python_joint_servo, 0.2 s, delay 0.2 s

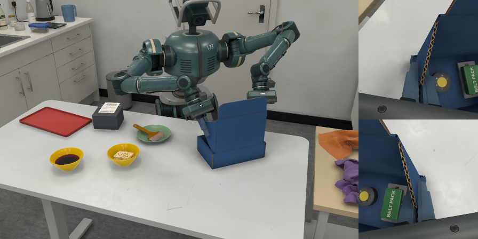R joints 85 36 -77 90 -111 70 30, 613 -117 144, 52 24 -82, 42 -91 0, 2. L joints 121 30 -125 97 -96 46 57, 591 121 147, 56 -15 -81, -24 -97 1, 2. Torso joints 322. Base. Camera 1720 -516 811, -86 22 -46, 26 97 -2
right.servo_j([1.491, 0.620, -1.341, 1.568, -1.933, 1.215, 0.526])
right.gripper.move(0.002)
left.servo_j([2.113, 0.531, -2.188, 1.701, -1.668, 0.801, 1.000])
left.gripper.move(0.002)
torso.move(0.322)
base.move(0.000, 0.000, 0.000)

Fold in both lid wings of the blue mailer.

right.servo_j([1.538, 0.540, -1.411, 1.603, -2.084, 1.329, 0.934])
right.gripper.move(0.000)
left.servo_j([2.124, 0.399, -2.192, 1.678, -1.728, 0.952, 1.392])
left.gripper.move(0.000)
torso.move(0.321)
